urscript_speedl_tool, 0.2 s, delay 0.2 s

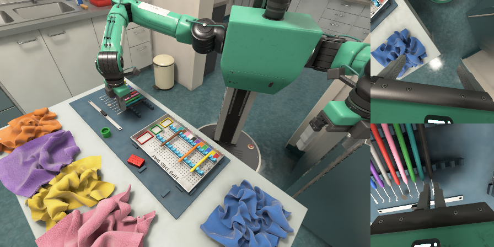R -247 548 599, 0 100 0, 72 -1 -69, 9. L 362 346 269, 1 100 0, 100 -1 3, 110. Base. Camera 598, 4 73 68, 100 -5 0

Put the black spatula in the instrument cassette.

speedl(in_tool([0.000, 0.000, 0.000, 0.00, 0.00, 0.00]), a=5) # right
rq_move(233) # right
speedl(in_tool([0.000, 0.000, 0.000, 0.00, 0.00, 0.00]), a=5) # left
rq_move(0) # left
set_base([0.000, 0.000, 0.00])
